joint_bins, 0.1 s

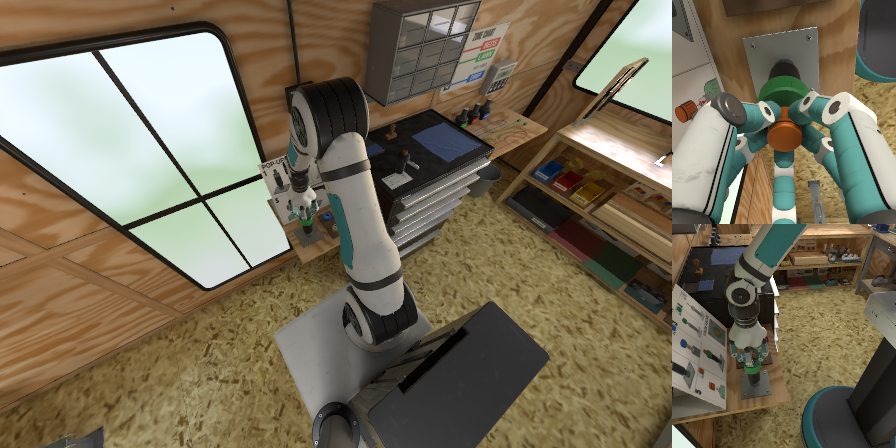R joints 8 33 110 0 37 -124, 557 -69 167, 0 0 -100, -44 90 0, 21, tips 0 -18 147, 18 -5 146, 11 16 147, -11 15 146, -17 -6 146. Torso joints 776. Camera 3 146 912, 48 -32 -82, -55 -83 0

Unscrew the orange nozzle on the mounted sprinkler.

128 128 127 128 129 90 10 128 128 128 128 128 128 128 128 128 128 128 128 128 129 128 128
